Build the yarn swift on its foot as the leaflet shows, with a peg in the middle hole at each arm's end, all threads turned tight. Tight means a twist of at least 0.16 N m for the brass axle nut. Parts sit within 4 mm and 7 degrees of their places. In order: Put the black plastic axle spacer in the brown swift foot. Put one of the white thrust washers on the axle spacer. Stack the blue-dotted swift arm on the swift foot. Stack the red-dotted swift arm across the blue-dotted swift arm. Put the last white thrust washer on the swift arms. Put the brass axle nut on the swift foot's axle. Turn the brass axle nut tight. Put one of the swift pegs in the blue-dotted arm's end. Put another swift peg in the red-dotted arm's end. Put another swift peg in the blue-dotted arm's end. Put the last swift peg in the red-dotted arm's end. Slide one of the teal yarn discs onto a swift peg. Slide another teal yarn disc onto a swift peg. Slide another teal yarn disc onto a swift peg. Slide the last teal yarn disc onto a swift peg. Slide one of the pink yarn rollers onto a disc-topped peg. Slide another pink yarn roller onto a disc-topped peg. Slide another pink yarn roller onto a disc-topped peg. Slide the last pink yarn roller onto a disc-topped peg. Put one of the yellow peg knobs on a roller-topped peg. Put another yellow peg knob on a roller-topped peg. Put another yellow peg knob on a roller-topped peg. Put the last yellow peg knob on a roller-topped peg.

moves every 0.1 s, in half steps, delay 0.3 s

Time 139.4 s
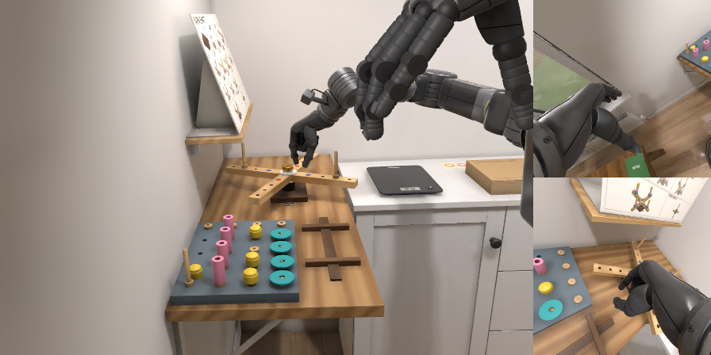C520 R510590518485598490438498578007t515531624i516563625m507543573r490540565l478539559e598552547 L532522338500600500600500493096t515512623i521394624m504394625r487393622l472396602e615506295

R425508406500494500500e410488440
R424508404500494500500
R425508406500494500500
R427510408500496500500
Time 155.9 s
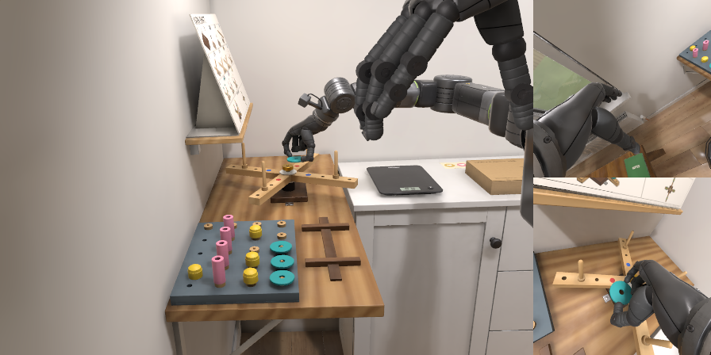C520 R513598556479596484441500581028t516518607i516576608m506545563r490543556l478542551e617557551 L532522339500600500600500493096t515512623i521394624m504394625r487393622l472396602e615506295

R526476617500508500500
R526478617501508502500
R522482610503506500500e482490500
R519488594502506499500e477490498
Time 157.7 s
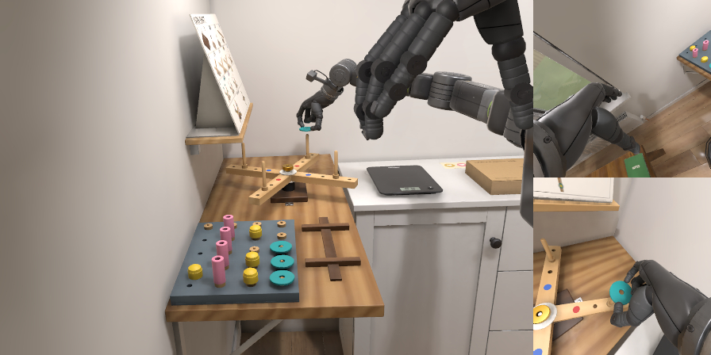C520 R524592606478597487449500586028t516518607i516576608m506545563r490543556l478542551e614555551 L532522339500600500600500493096t515512623i521394624m504394625r487393622l472396602e615506295

R497522497
R499526496
R500524497
R499514498
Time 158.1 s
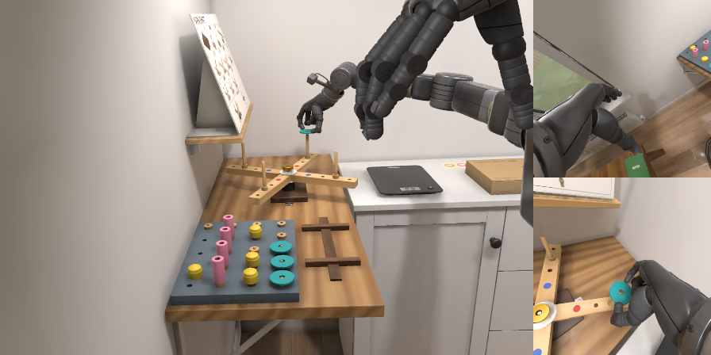C520 R524594605477597487449499586028t516518607i516576608m506545563r490543556l478542551e615556551 L532522339500600500600500493096t515512623i521394624m504394625r487393622l472396602e615506295

hold
R499498498
hold
hold
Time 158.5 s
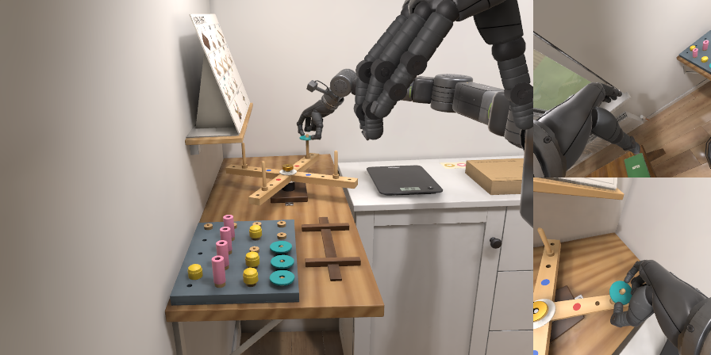C520 R524599605478597487449500586028t516518607i516576608m506545563r490543556l478542551e615557551 L532522339500600500600500493096t515512623i521394624m504394625r487393622l472396602e615506295

hold
hold
R499496496
hold
R497496497
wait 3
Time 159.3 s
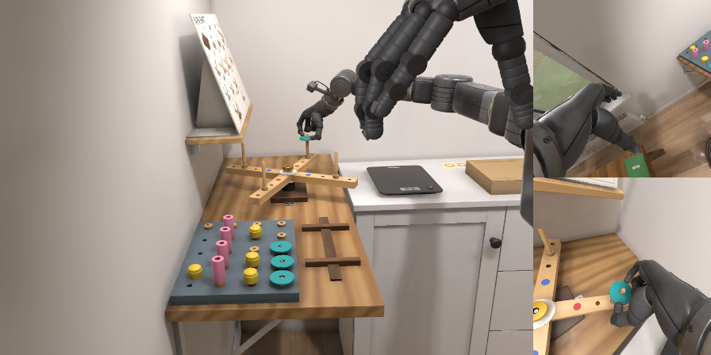C520 R524599605477597487449499586028t516518607i516576608m506545563r490543556l478542551e615557551 L532522339500600500600500493096t515512623i521394624m504394625r487393622l472396602e615506295

R500516497
R500534497
R500552497
R499554498
R499548498
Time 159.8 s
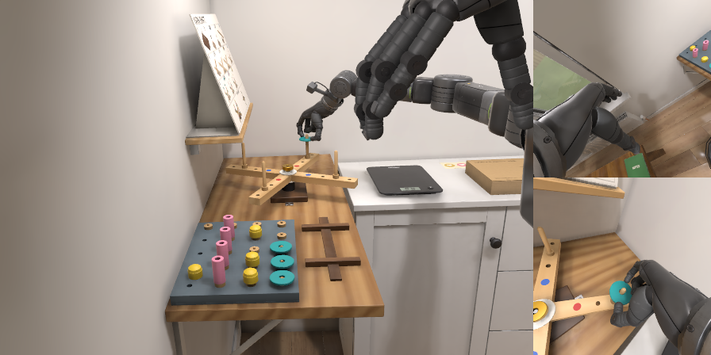C520 R523601605477597487449499586028t516518607i516576608m506545563r490543556l478542551e615557551 L532522339500600500600500493096t515512623i521394624m504394625r487393622l472396602e615506295

R499534498t499505499i501493498
R500516497t500502500i500498500
R500504497t500499500i500501500
R500494497t500499500i500502500
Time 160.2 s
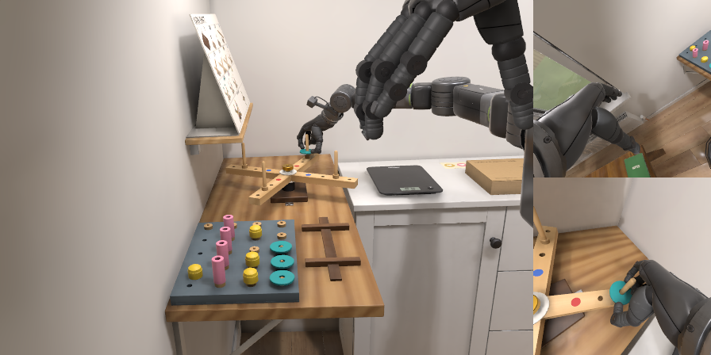C520 R523612605477597487449499586028t516518607i516576608m506545563r490543556l478542551e615559551 L532522339500600500600500493096t515512623i521394624m504394625r487393622l472396602e615506295

Rt500498501i500503500
R499494498t499494505i499505505m500499503r500498502l500499502
R499490498i499505505m500500506r500499504l500499503
R499468498m500500506r500498507l501497504
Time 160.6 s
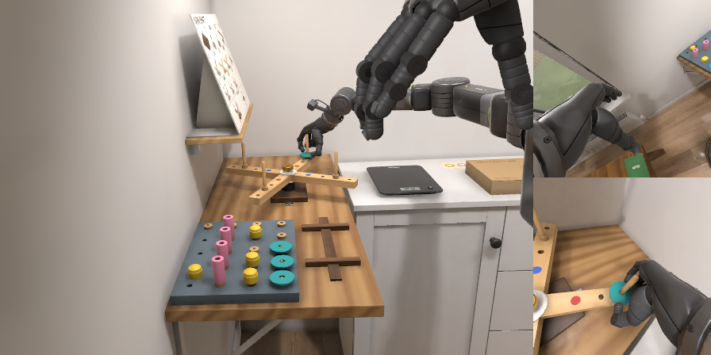C520 R524612605477597487449499586029t516517607i516578608m506545563r490543556l478542551e615559551 L532522339500600500600500493096t515512623i521394624m504394625r487393622l472396602e615506295

R499440498m500500506l501499505
R500408497m500499505r500500504
R498394488m500499504r500500502l500500503
R490422451r500500502
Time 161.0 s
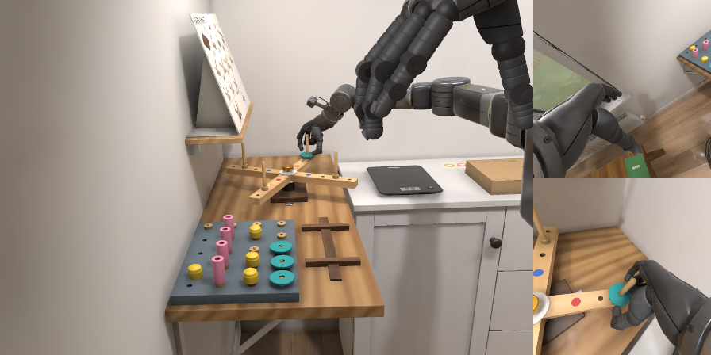C520 R523607605477597487449500586037t515511612i515583613m506544570r490541562l479539555e615558551 L532522339500600500600500493096t515512623i521394624m504394625r487393622l472396602e615506295

R480466409499496498500l500500502
R476498382499494498500r500500502
R476508376500494500500r500499501
R476512376500494500500
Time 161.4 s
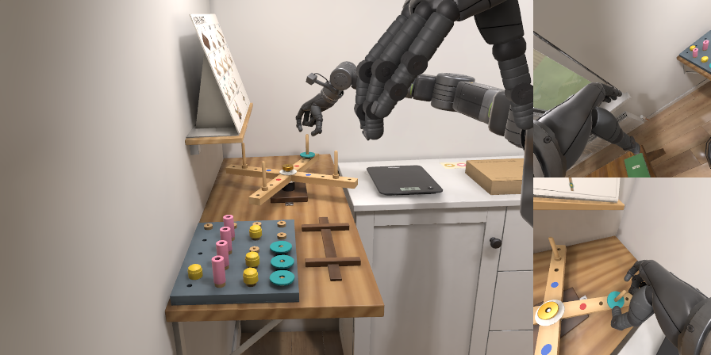C520 R522592597477597487449499586037t515511612i515583613m506543574r490541565l478539558e617556551 L532522339500600500600500493096t515512623i521394624m504394625r487393622l472396602e615506295

R475514375500492500500
R473516376499492498500
R473516379499492498500
R474516377499492498500e473494499
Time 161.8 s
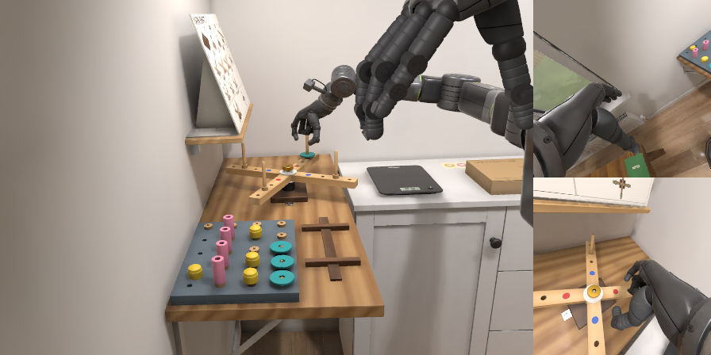C520 R518594576478597487446499584037t515511612i515583613m506543574r490540566l478539559e620557552 L532522339500600500600500493096t515512623i521394624m504394625r487393622l472396602e615506295

R474516377500492500500e469490497
R476516379498490501500e461494494
R474518377499490498500
R476518379499492498500
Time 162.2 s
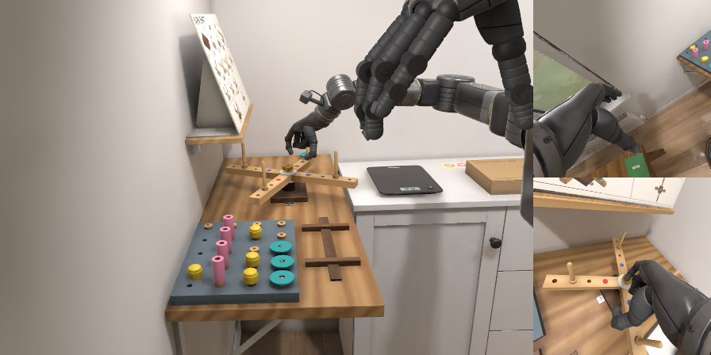C520 R512598549479597485441499581037t515511612i515583613m506543574r490540566l478540559e615556551 L532522339500600500600500493096t515512623i521394624m504394625r487393622l472396602e615506295

R474518377500492500500
R476520379500492500500
R476522379500490500500
R474522380500492500500
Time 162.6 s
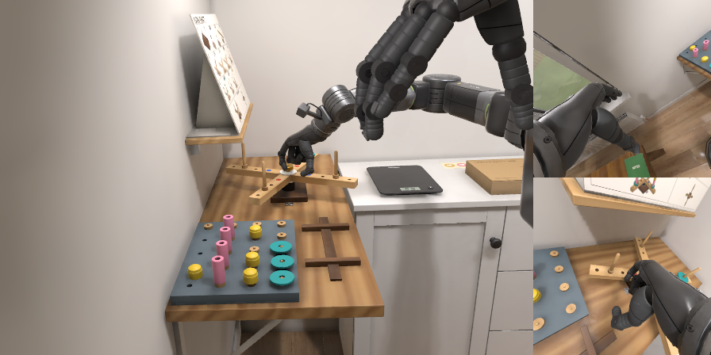C520 R508602525480597484436500577037t515511612i515583613m506543574r490540566l478540559e604556549 L532522339500600500600500493096t515512623i521394624m504394625r487393622l472396602e615506295

R476524382500492500500e417502461
R476526379499492498500e414502455
R477528383498494501500
R480532393498496501500
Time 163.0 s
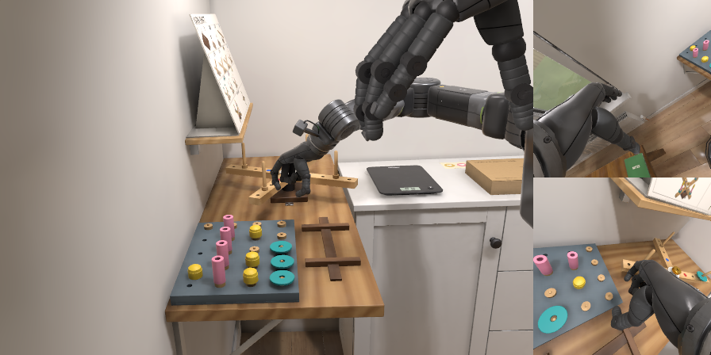C520 R503606504481597483433499574037t515511612i515583613m506543574r490540566l478540559e593557545 L532522338500600500600500493096t515512623i521394624m504394625r487393622l472396602e615506295

R483534412500496500500
R488536439
R493532467500498500500
R500520487
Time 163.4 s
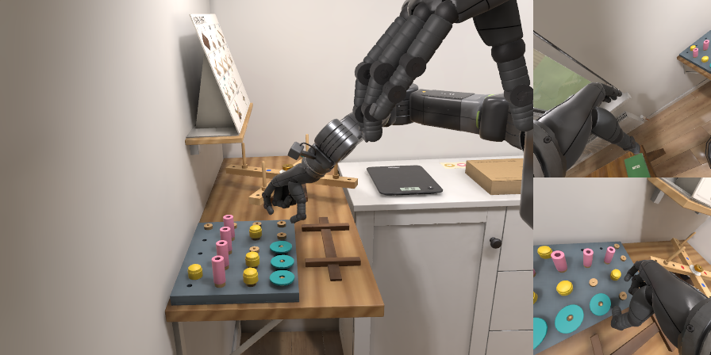C520 R499613479482597482430500571037t515511612i515583613m506543574r490540566l478540559e574560533 L532523338500600500600500493096t515512623i521394624m504394625r487393622l472396602e615506295

hold
hold
hold
hold
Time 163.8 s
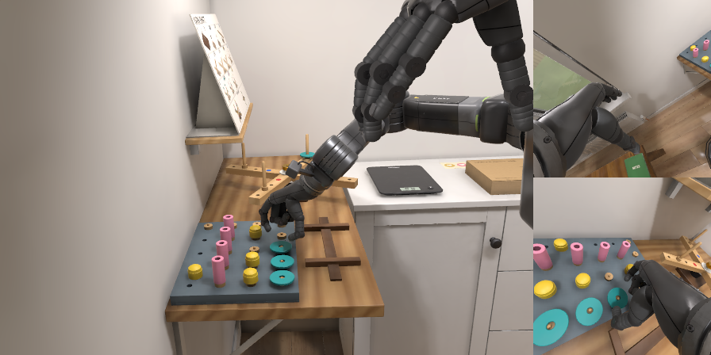C520 R498617475482597482429500570037t515511612i515583613m506543574r490540566l478540559e570562530 L532523338500600500600500493096t515512623i521394624m504394625r487393622l472396602e615506295

hold
hold
R503500503
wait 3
R501518502
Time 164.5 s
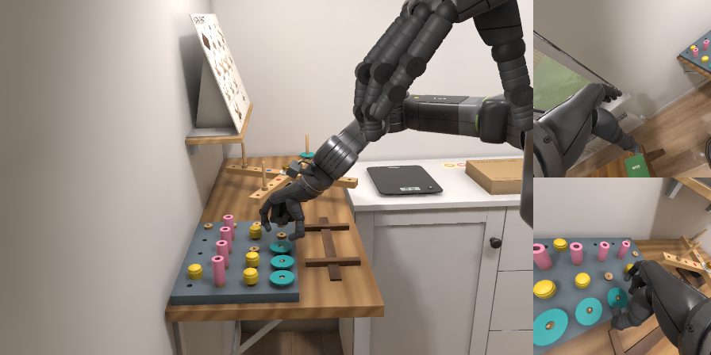C520 R498617475482597482429500570037t515511612i515583613m506543574r490540566l478540559e571562530 L532523338500600500600500493096t515512623i521394624m504394625r487393622l472396602e615506295

R501536502
R501544502
R501534502t500503496i500497496
R501522502t501505494i501495494
R500508500t501505495i501495495
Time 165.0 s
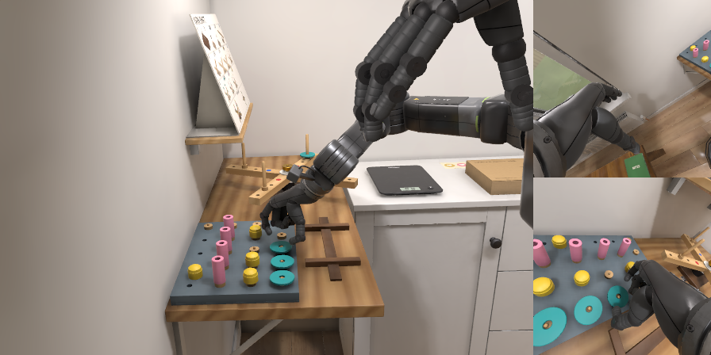C520 R498621475482597482429500570037t515511612i515583613m506543574r490540566l478540559e571564530 L532523338500600500600500493096t515512623i521394624m504394625r487393622l472396602e615506295

R500502500t501504498i501495498
Rt501505500i501496500
Rt500502500i500499500
Rt500503499i500498499
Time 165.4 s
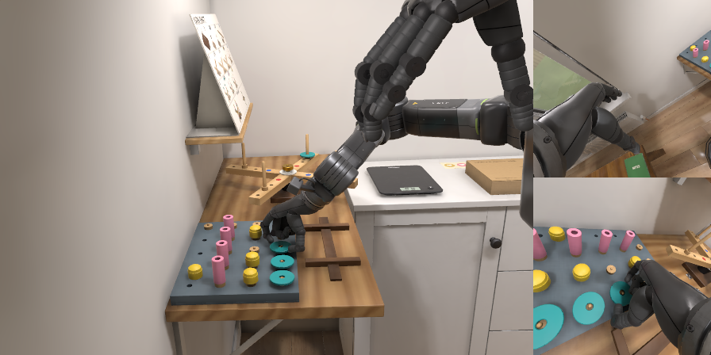C520 R498626475482597482429500570029t516516607i516578608m506543574r490540566l478540559e571566530 L532523338500600500600500493096t515512623i521394624m504394625r487393622l472396602e615506295

R501500502t500504499i500496499m500500498r500501498l501500498
R501490502m500500497r500500497
R501470502t500504499i501495499m500500497r500500497l501500497
R507448515t500505499i501494499m500500497r500500497
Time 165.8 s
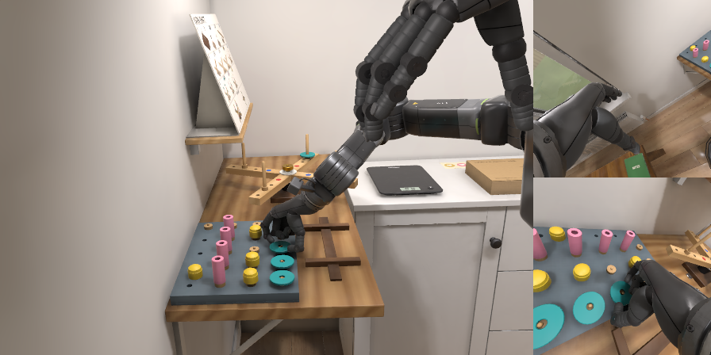C520 R498626475482597482429500570027t516518607i516577607m506543574r490540566l478540559e571566529 L532523338500600500600500493096t515512623i521394624m504394625r487393622l472396602e615506295

R518430537500502500500t500506499i501494498m500500497r500500497l500500498
R534428565500506500500
R546436585500508500500t500507499i501493498m500500497r500500497l500500498
R552446598500510500500e589472558
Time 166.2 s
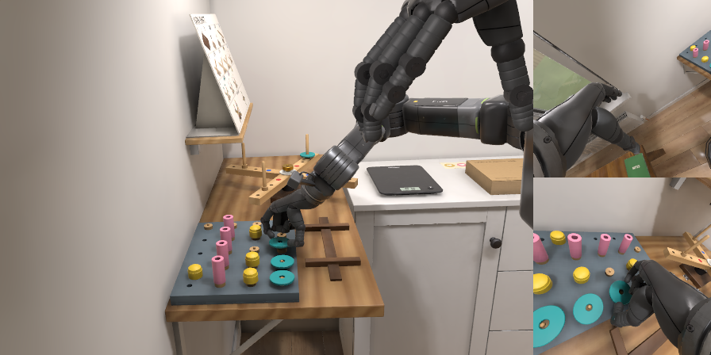C520 R499620477482597482429500570027t516518607i516576608m506543570r490540562l479540556e573562532 L532523338500600500600500493096t515512623i521394624m504394625r487393622l472396602e615506295

R554454604500510500500m500500497r500501497l500501498
R557456607500510500500
R557460604500510500500t501507498m500501498l500501498
R555460605500512500500m500501498r499501499
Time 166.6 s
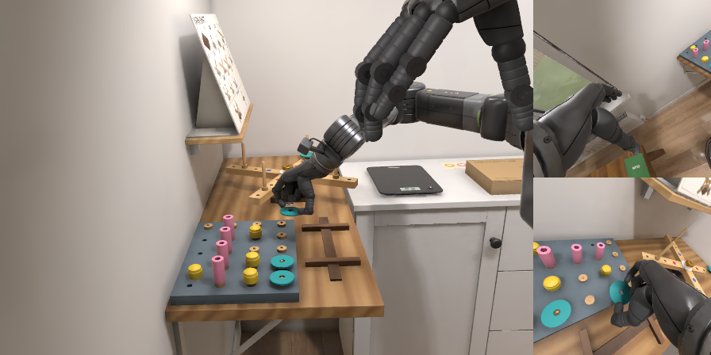C520 R506609491481597483432500574027t516518607i516576608m506543567r490540559l479540554e585558540 L532523338500600500600500493096t515512623i521394624m504394625r487393622l472396602e615506295

R555462605500512500500
R555464608500512500500
R557466607500512500500m500501499r500501499l500501499
R555468608502510499500
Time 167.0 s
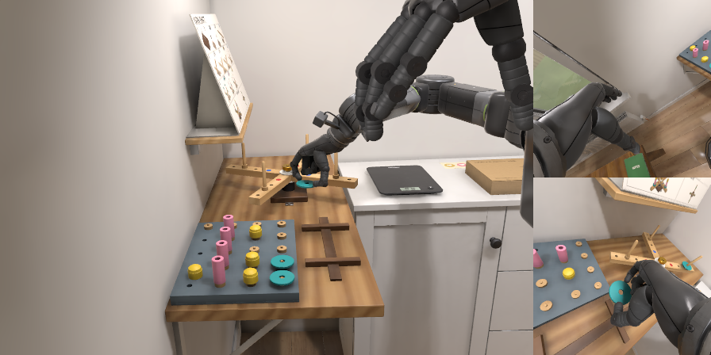C520 R517601512479596484438500578027t516518607i516576608m506544564r490541557l478541552e605556549 L532523338500600500600500493096t515512623i521394624m504394625r487393622l472396602e615506295

R555470605502510499500
R553474602500508500500
R549478595500508500500
R538490575
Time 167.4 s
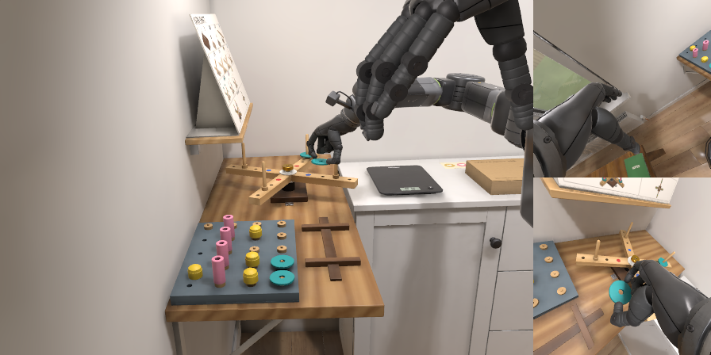C520 R528594533478596486444500583028t517518607i516576608m506545563r490542556l478542551e625557552 L532522339500600500600500493096t515512623i521394624m504394625r487393622l472396602e615506295

R526502552502504499500
R513508531e518510500
hold
R498502501
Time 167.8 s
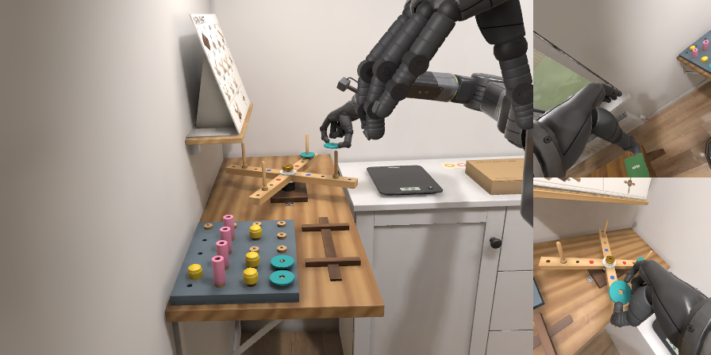C520 R538590552477596487448500586028t517518607i516576608m506545563r490542556l478542551e639558551 L532522339500600500600500493096t515512623i521394624m504394625r487393622l472396602e615506295

hold
hold
R499498498
hold
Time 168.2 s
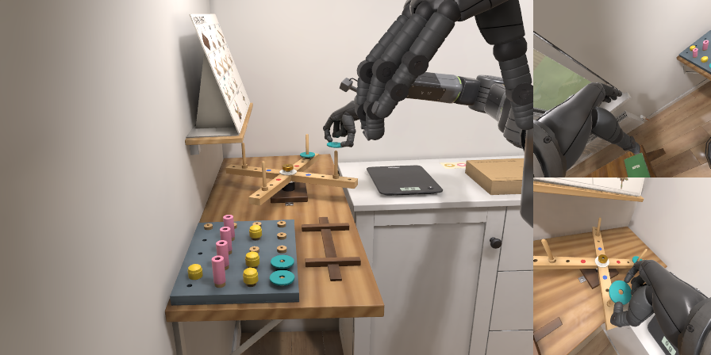C520 R540591556477597487449499586028t517518607i516576608m506545563r490542556l478542551e641559550 L532522339500600500600500493096t515512623i521394624m504394625r487393622l472396602e615506295

R497498497
hold
hold
R496498498
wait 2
R500506500
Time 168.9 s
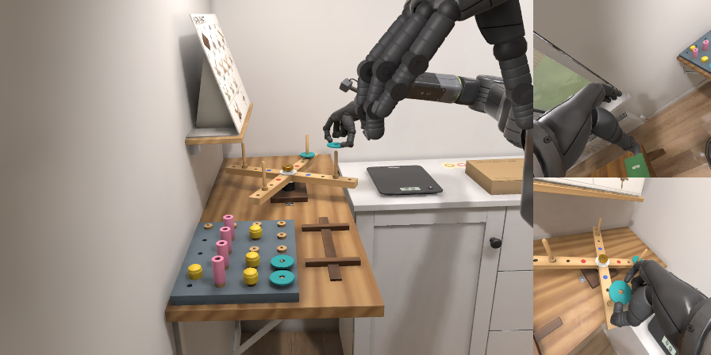C520 R540591556477597487449499586028t517518607i516576608m506545563r490542556l478542551e641559550 L532522339500600500600500493096t515512623i521394624m504394625r487393622l472396602e615506295

R502512499
R502522499
R500526497
R499530498
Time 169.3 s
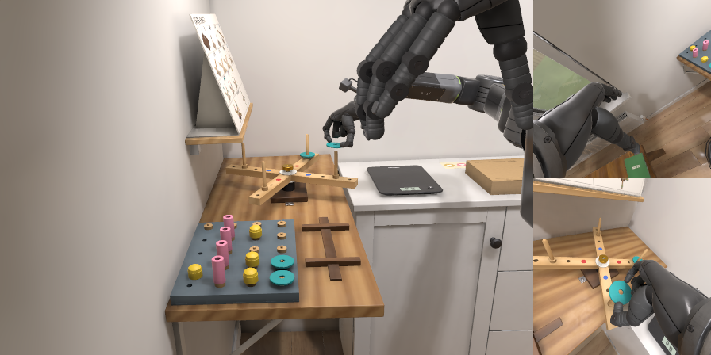C520 R540592556477597487449499586028t517518607i516576608m506545563r490542556l478542551e642559550 L532522339500600500600500493096t515512623i521394624m504394625r487393622l472396602e615506295

R499526498
R499516498
R499506498
hold
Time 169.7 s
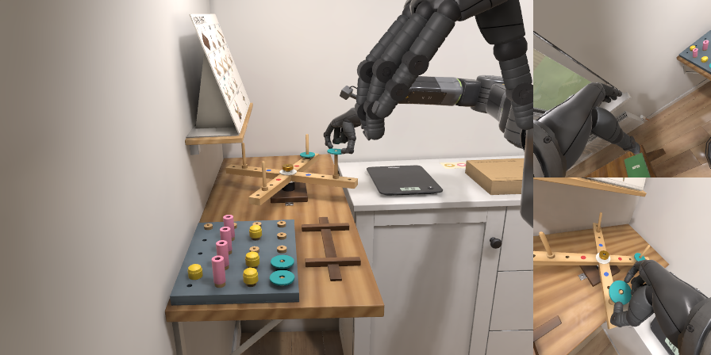C520 R540597556477597487449499586028t517518607i516576608m506545563r490542556l478542551e642559550 L532522339500600500600500493096t515512623i521394624m504394625r487393622l472396602e615506295

hold
R499518498
R499536498
R499552498
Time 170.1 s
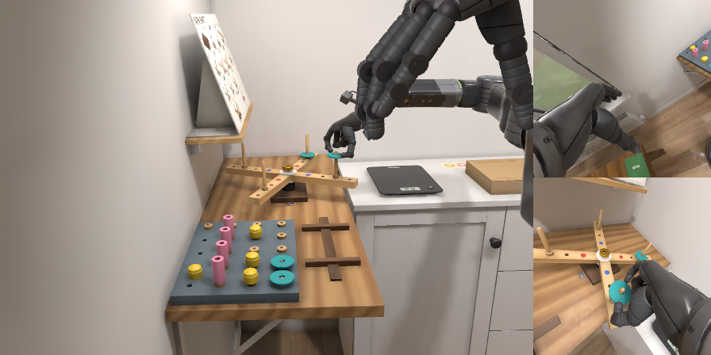C520 R540599556477597487449499586028t517518607i516576608m506545563r490542556l478542551e643559550 L532522339500600500600500493096t515512623i521394624m504394625r487393622l472396602e615506295

R497554500
R497548500
R499536498t500505499i501495499r500501500
R499516498t500502500i500498500r500501500
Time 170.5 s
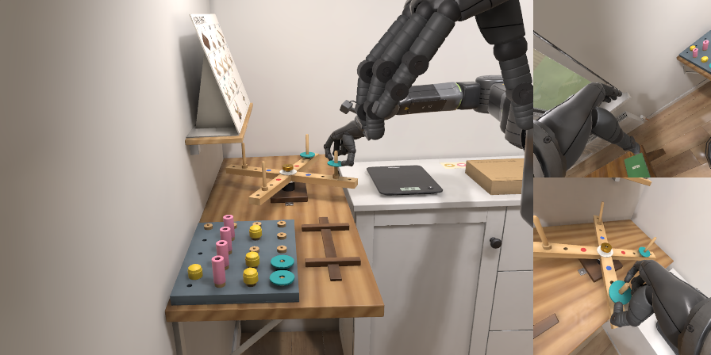C520 R540608556477597487449499586028t517518607i516576608m506545563r490542556l478542551e643559550 L532522339500600500600500493096t515512623i521394624m504394625r487393622l472396602e615506295

R499504498t500499500i500501500r500499500
Rt500498500r500499500
R499496498t499498500i499503500
R499494498t499494506i499506506m500499504r500499502l500499501
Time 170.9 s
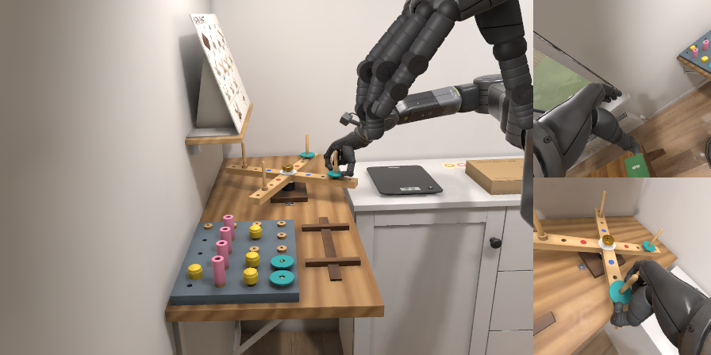C520 R540613556477597487449499586028t516518607i516576608m506545563r490543556l478542551e642558550 L532522339500600500600500493096t515512623i521394624m504394625r487393622l472396602e615506295

R499490498m500499506r500499506l501498505
R497470500t499496504m500500506r500499506l500499504
R497442500i500500501m500500506l501498504
R499410498m500500505r500500502l501498503
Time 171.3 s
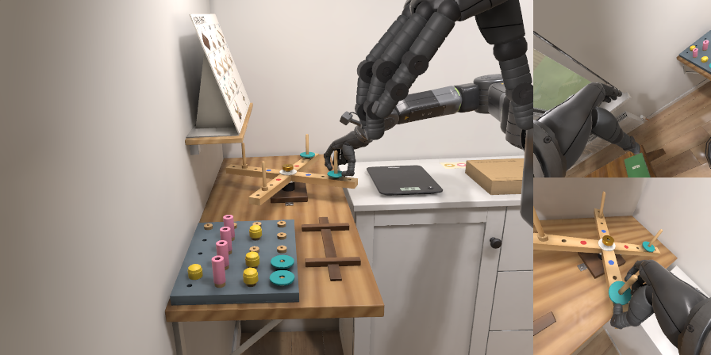C520 R541612556477597487449499586036t516513612i515582613m506544566r490541558l478541552e643558550 L532522339500600500600500493096t515512623i521394624m504394625r487393622l472396602e615506295

R495396491m500499504r500500502l501499503
R479424457499498498500m500499503r500500502
R461466417499496498500r500500502
R451500392500494500500m500500501r500500502l500500502
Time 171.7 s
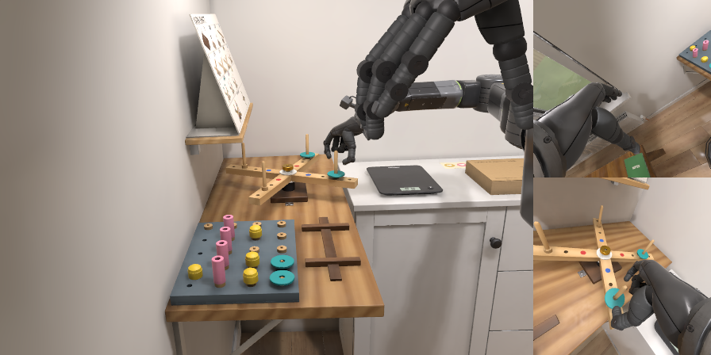C520 R540599556477597488449499586037t515512612i515582614m506544572r490541563l479538557e643558550 L532522339500600500600500493096t515512623i521394624m504394625r487393622l472396602e615506295

R448512387500492500500
R448518387500492500500
R449520388500490500500e408492500
R451522387500490500500e401488492
